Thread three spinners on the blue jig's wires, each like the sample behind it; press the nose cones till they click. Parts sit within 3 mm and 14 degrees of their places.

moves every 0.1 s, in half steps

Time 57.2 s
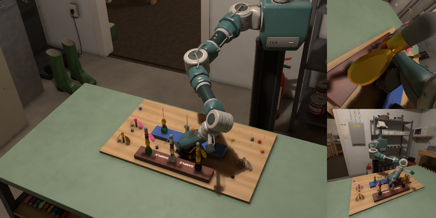C539 R510764504502600509402500522007t518530607i518561608m506544574r490540566l479539560e522706577

Rt500503500i501495500
Rt500504500i501495500
R501496503t500500499i500499499
R501488503t500502498i500498498m500500499r500500499l500500499
R498476503t500503497i500497497m500500497r500500497l501500497
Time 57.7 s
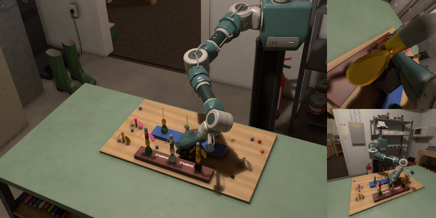C539 R510763504502600509402500522004t517532607i519557608m506544574r490540566l479539560e522706577

R489462509500504500500t501504498i501496498
R477452516500506500500m500500497r500500497l501500497
R467440528500506500500m500500497r500500497l500500497
R459432540500504500500t500502499m500500497r500500497
R459426552m500500497r500500497l500500498e449454545
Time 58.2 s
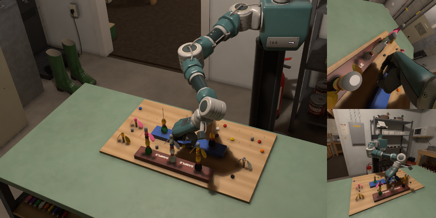C539 R503751509502600509403500525002t518534606i519557608m506544569r490540561l479539555e515700582

R462426558500502500500e448442550
R462426558500504500500m500500497r500501498l500501498
R457428558
R458434556500502500500
R462438558500502500500m500501499r499501499l500501499e468428556
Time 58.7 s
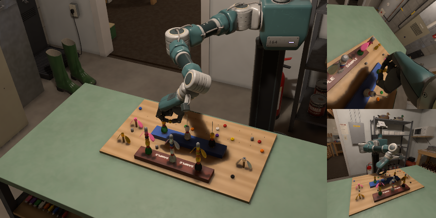C539 R493734522502600508404500527002t518534606i519557608m506544565r490541558l479540553e503689596

R472454558500502500500e475414553
R478466555500504500500e481434547
R488488544501504498500
R494496532
R498500518500502500500
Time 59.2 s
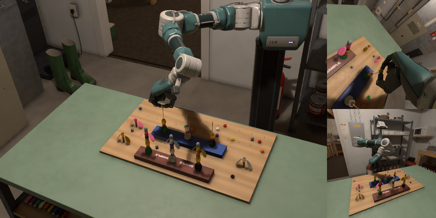C539 R487726535503600508405501530002t518534606i519557608m506545565r490541558l478541552e498677607

hold
R503498502
hold
hold
R503500502501500498500
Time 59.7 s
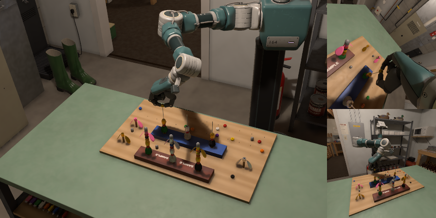C539 R487726536503600508405500530002t518534606i519557608m506545565r490541558l478541552e498677608

R502504504502500497500
R502506504
R501510503499500497500
R502512501
R502518501500500500500
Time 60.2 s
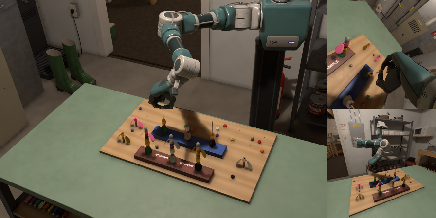C539 R487729536505599509405502530002t518534606i519557608m506545565r490541558l478541552e498678608

R503526502
R503534502
R502540504
R501540503
R502534501
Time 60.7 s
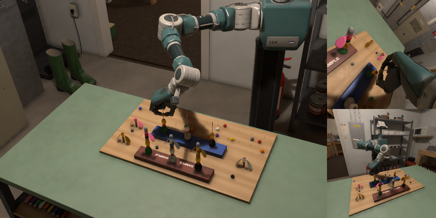C539 R487738536505599509405502530002t518534606i519557608m506545565r490541558l478541552e497681607

R502524501
R503512502
hold
hold
hold
R502500501t500501499i500498499
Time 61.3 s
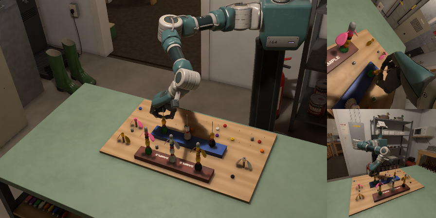C539 R487741536505599509405502530002t518534606i519557608m506545565r490541558l478541552e497682607

R502502501t499500500i500499500
Rt500499500i500501500
R503500502t500498500i500502500
R504498505t500497500i500502500
R504498508t500497500i500503499
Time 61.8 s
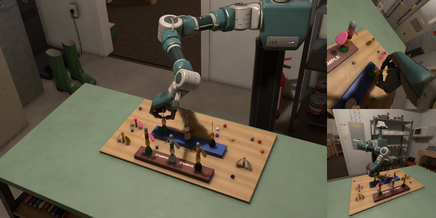C539 R487741537505599509405502530006t518531606i519560608m506545565r490541558l478541552e497682607

R512498518497494501500t500492501i499509500m500499504r500500502l500499502
R520500528496488502500t499494500m500500506r500500504l500499504
R530506534493482503500i498506500m500499507r500499503l500499503
R537516534491478503500m500500505r500500502
R545524527489472502500m500500503r500500502l501500502
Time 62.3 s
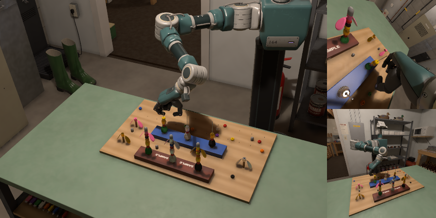C539 R493744543502600504401501517017t517524607i517569608m506544573r490541561l478540556e494683615

R548530517486470503500m500500502r500500502
R548530507484468502500r500500502
R547532502484468502500r500500502l500500502
R545532501486468500500r500500502
R543532500487468498500r500500502
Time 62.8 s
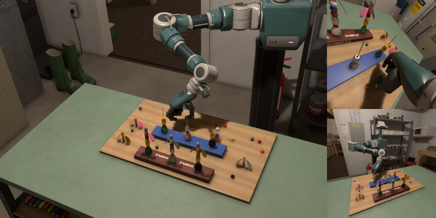C539 R504752544501600491401500488017t517524606i517569608m506544574r490541565l478540559e491687623

R540530498487468498500
R538530496487468498500r500499501l501499501
R534524496491472499500
R531520496494478498500
R521516497497484498500
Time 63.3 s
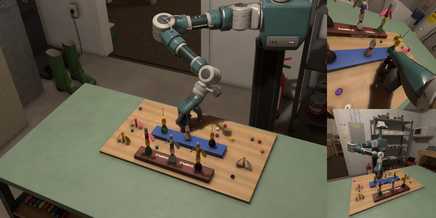C539 R513759542506599484406500465017t517524606i517569608m506544574r490540566l479539560e490690627

R514516500498488499500
R507508500
hold
hold
hold
R503508502t501505500i501495500
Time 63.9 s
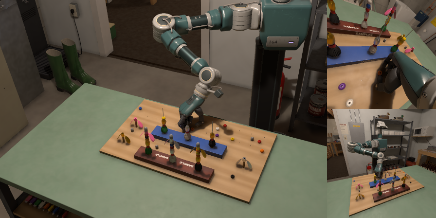C539 R514760542507599484408500462016t517524607i517569608m506544574r490540566l479539560e490690627

R502518501
R502520501i500495500
R502512501t500502500i500495500e499496497
Rt500502500i501495500e498494499
Ri501495500
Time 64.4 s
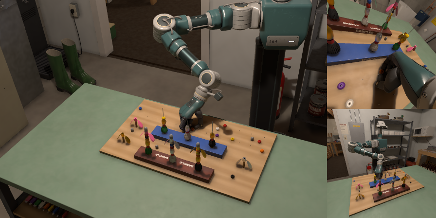C539 R514764542507599484408500462006t518530606i518560608m507544574r490540566l479539560e491690626

R502500501t500503500i501495500
Rt500504500i500495500
Rt500503500i500498500
R503496502t500501499i500498499r500500499l500500499
R502488501t501503497i501497497m500500497r500500497l500500497
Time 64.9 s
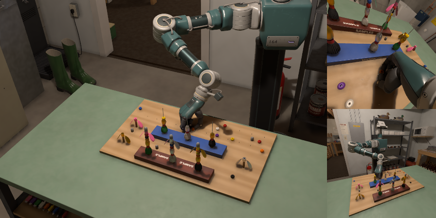C539 R514764542507599484408500462003t517532607i518557608m507544574r490540566l479539559e491690626

R504474498500502500500l501500497
R513460487500506500500t500504498i501495498m500500497r500500497
R525450473500512500500m500500497r500500497l501501497
R537438462500516500500m500500497
R546426456500520500500m500500497r500500497l500500498e525468430
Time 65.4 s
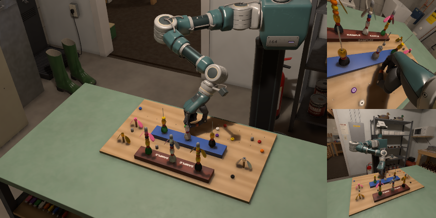C539 R519752536505599484405500470002t518534606i519557608m507544569r490540561l479540555e492688619

R547418450500522500500m500500497r500501497l500501498
R545418443500522500500
R540420440500522500500m500500497
R535424439500520500500
R528434442500516500500m500501499r500501499l500501499
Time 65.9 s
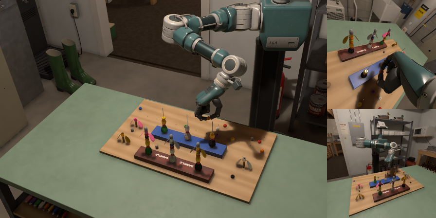C539 R529732521502599483401500488002t518534606i519557608m507544565r490541558l479541553e502678600

R520448448499514502500
R512468460499512502500
R509484472500508500500
R505494484
R503496495
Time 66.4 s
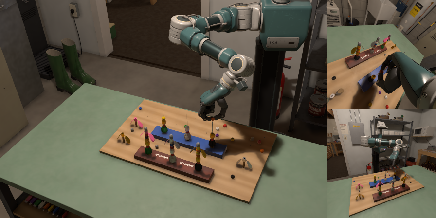C539 R531726512501599483400500496002t518534606i519557608m507545565r490542558l478541552e509675591

hold
hold
hold
R502502501
R502506501
R502508501
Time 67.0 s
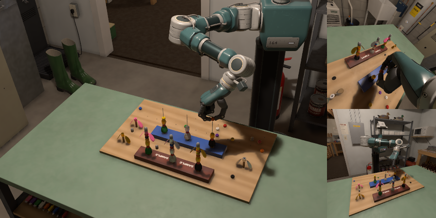C539 R531727512501599483400500495002t518534606i519557608m507545565r490542558l478541552e509675591

R502510501
R501512503
R501518503
R503526502
R503536502
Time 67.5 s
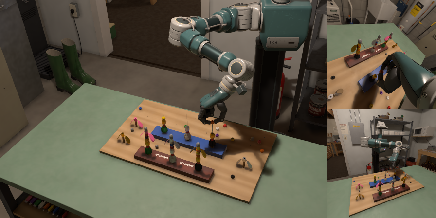C539 R531731512501599483400500495002t518534606i519557608m507545565r490542558l478541552e509677590

R503542502
R502540501
R502532501
R503524502
hold
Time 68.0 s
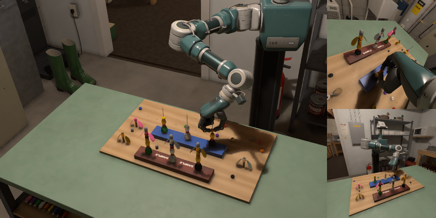C539 R531740512501599483400500495002t517534606i519557608m507545565r490542558l478541552e509681589

Rt501502499i501495497r500501499
R502498501
hold
Rt500502499i500496498
R502500501t500501500i500499500
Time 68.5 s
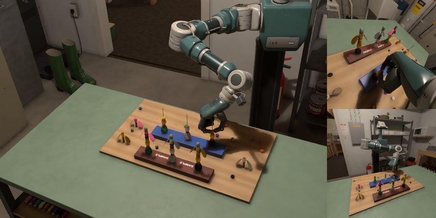C539 R531741512501599483400500495002t518533607i519557608m507545565r490542557l478541552e509681589

R502502501t500499500i500501500
Ri500501500
Rt500498499i500502499
R502498504t500497500i500502500
R503498509t500494501i500507500m500500501r500499501l500499501
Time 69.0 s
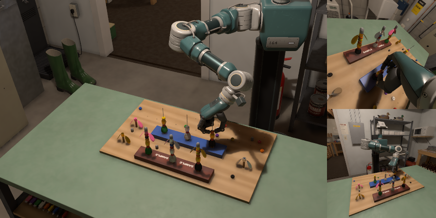C539 R531742512501599483400500495005t518531606i519559608m507545565r490542557l478541552e509681589

R505500522497502501500t499492501i499510500m500499505r500498504l501498503
R510506535494504501500t499496500m500499507r500499503l500499503
R522518550490508501500i499504500m500499507r500499503l501498503
R531532561486510500500i499501500r500500502l500499504
R539542571481512500500t500500499
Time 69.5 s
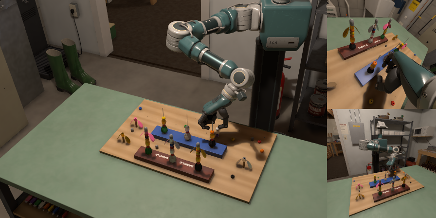C539 R534745522500597476400500500016t517525607i517569608m507543573r490540561l479539556e505683593

R542546578478512500500m500500501r500500502l500501503e488524514
R545546577476512501500l500500502e493522507
R543544574476512501500r500500502e496530502
R536540565482510502500r500500502e503532495
R531532551487508501500e508516488
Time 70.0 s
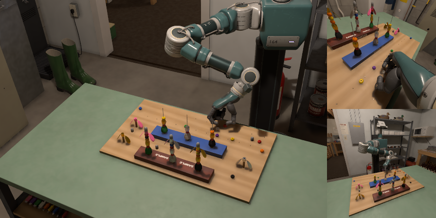C539 R544756539496591458401500510016t517525606i517569608m507543574r491540564l478539559e504690595

R523524534493506500500r500500502e513504484
R516518523e508496488
hold
R504504505500500500500
hold
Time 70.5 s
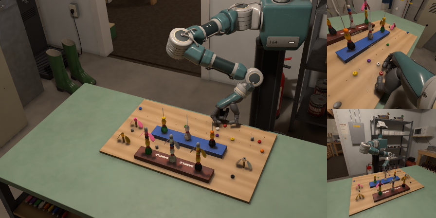C539 R547760544495589455401500513016t517525606i517569608m507543574r491540566l478539560e506691592

hold
R502508501t500502500i500497500
R501518503t500505500i501495500
R501520503i501495500
R502512501i501495500
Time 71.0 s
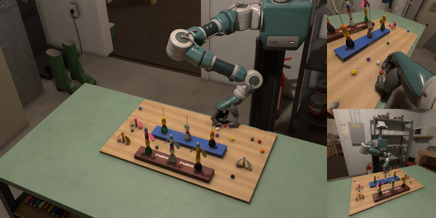C539 R547763544494589455401500513012t517528606i518566608m507543574r491540566l478539560e506692592

Rt500502500i500495500
Ri500495500
R502500501t500502500i500495500
Rt500503500i501495500
Rt500504500i501495500
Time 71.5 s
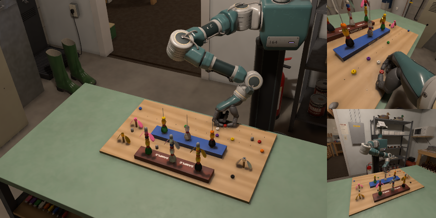C539 R547764544494589455401500513004t517532606i518558608m507543574r491540566l478539560e506692592

Rt500501500i500499500
R502490501t500502499i500498498m500500499r500500499l501500499
R498478499t500503498i500497497m500500497r500500497l501500497
R486464493t501502498i501497498
R471458486t500502499i500497499m500500497r499500497
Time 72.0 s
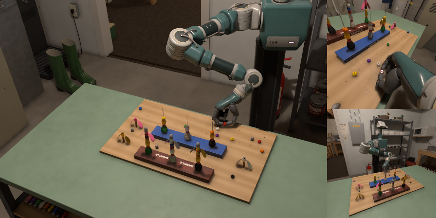C539 R547761544495589455401500513002t518533606i518557607m507543572r491540564l479539558e505690593

R454446479m500500497r499500497l500501498
R444436475
R435430472499502502500r500501498
R433428468
R431428467
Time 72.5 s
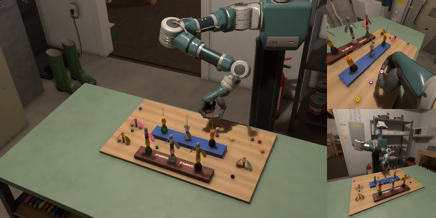C539 R531745537494589455401500514002t518533606i518557608m507543568r490541561l479540555e498683605

R430428468
R432430469
R436432470
R444448468
R454464465e498488506
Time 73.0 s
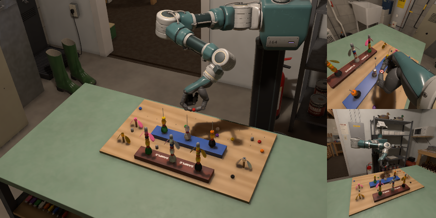C539 R514728528494589455401500513002t518533606i518557608m507543568r490541560l479540555e495679614

R468482469e503492495
R479494477e503494495
R491500489
hold
hold
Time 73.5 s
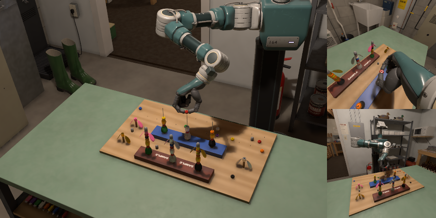C539 R508726523494589455401500513002t518533606i518557608m507543568r490541560l479540555e495678613

hold
R503502502497500493500
R503504502496500488500
R501506503497500491500
R502510501
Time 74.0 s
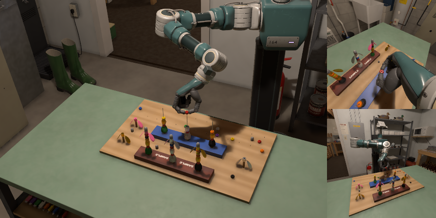C539 R508727523499588453401506513002t518533606i518557608m507543568r490541560l479540555e495679615

R504514501
R504518501
R502526501
R501534503
R501540503
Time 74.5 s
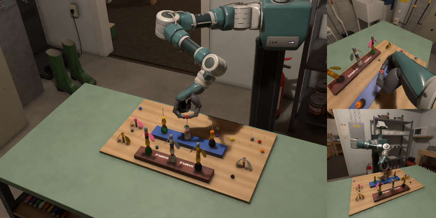C539 R508733523499588453401506513002t518533606i518557608m507543568r490541560l479540555e495681614

R503540502
R503534502
R502524501
R502512501
hold
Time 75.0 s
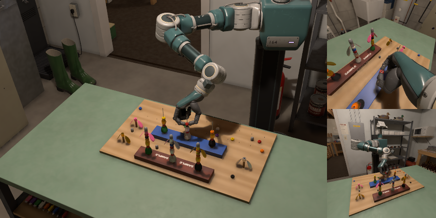C539 R508741523499588453401506513002t518533606i518557608m507543568r490541560l479540555e495683613

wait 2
R503500502t500501499i500499499
Rt501500500i500499500
R502502501t500499500i500501500
Rt500498500i500502500
R502500504t500497500i500502500
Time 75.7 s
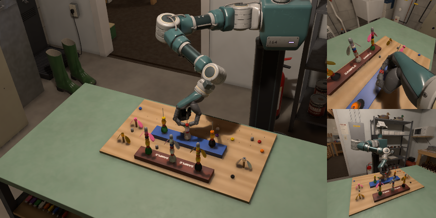C539 R508742523499588453401506513004t518532607i518559608m507543568r490541560l479540555e495683613

R503496509t500497500i500503500
R510496521500498500500t499492500i499509499m500500502r500500502l500500502
R520498532500496500500t499494500m500500504
R536510533500494500500i499506500m500500504r500500503
R550520526501490503500m500500503l500500502
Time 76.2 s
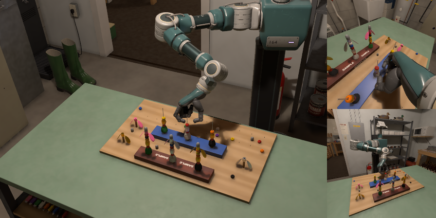C539 R512742528500588453401506511016t517524607i517568607m507543572r490541563l478540557e494684616

R570530510502486504500r500500502
R584534496502482504500m499500501r500500502e519500453
R593538487501478503500l501500501e527500441
R595536486499476504500m500500501r500499501
R594538488499476504500r500499501
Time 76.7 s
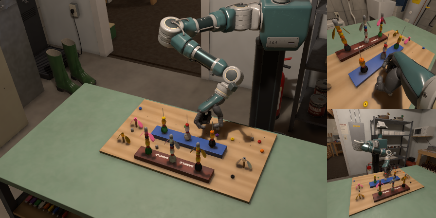C539 R533751527504589454400502495016t517524607i517569608m506543574r490541565l479540559e498685604

R589538489501478503500
R576534490501482503500
R562526490501484503500l500499501
R545520494
R530516498500494500500
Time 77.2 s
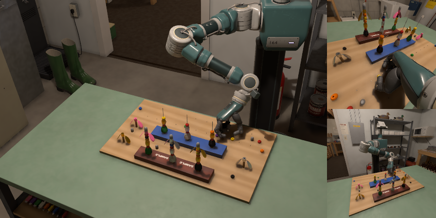C539 R550759524509589456402500480016t517524607i517569608m506543574r490540566l479539560e506688592

R516510501
hold
hold
hold
R502508501t500505500i500495500
R502516501
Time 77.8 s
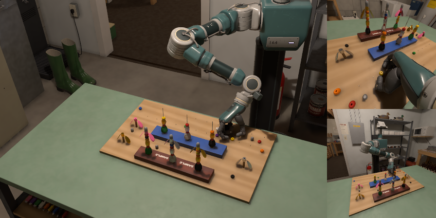C539 R552761524510589456402500479015t517525607i517568608m506543574r490540566l479539560e507689590

R502518501i501495500
R502510501i501495500
R502504501t501502500i501495500
Rt500502500i500495500
R502500501t500503500i500495500
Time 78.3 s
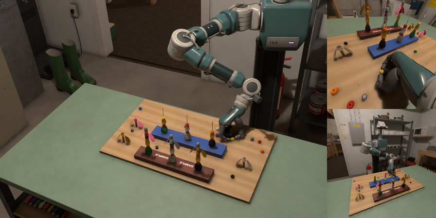C539 R552764524510589456402500479006t518530607i518560608m506543574r490540566l479539560e507691590

Rt500504500i501495500
Rt500504500i501495500
R502498501t500501499i500498499l500500499
R500488500t500503498i500497497m500500497r500500497l501500497
R498474499t500502498
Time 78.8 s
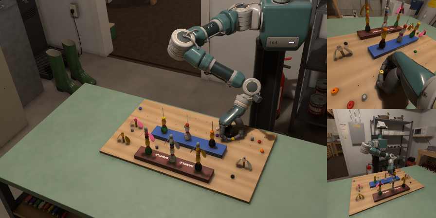C539 R552764524510589456402500479003t518532607i518557609m507543574r490540566l479539559e507691590

R489458495t500503499m500500497r500500497l501500497
R477446492i500497499m500500497r500500497l500501498
R462430489m500500497r500501498e477460535
R453418488l500501499
R448412485
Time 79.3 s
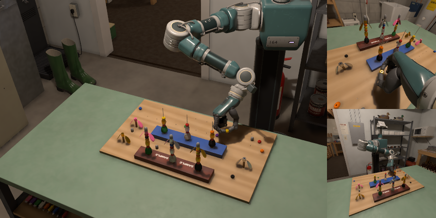C539 R544749522510589456402500479002t518533607i518557608m507543569r490540561l479540555e503683597

R447414482
R451420484500502500500
R458428487
R469442482
R480456472
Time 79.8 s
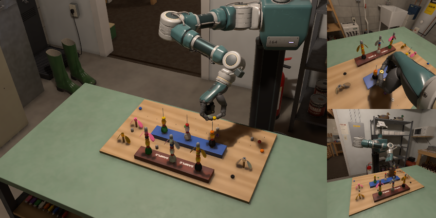C539 R532730517510589456402500480002t518533607i518557608m507543568r490541561l479540555e499677606

R492474468499498502500
R499488473
R503496485
hold
hold
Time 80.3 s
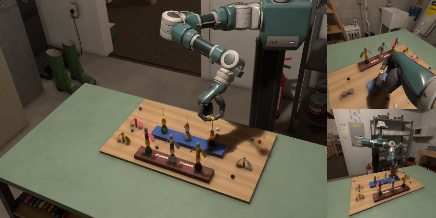C539 R531726511510589456402500479002t518533607i518557608m507543568r490541561l479540555e500676603

hold
R501500503504500491500
R501502503505500484500
R499506502504500486500
R502510501
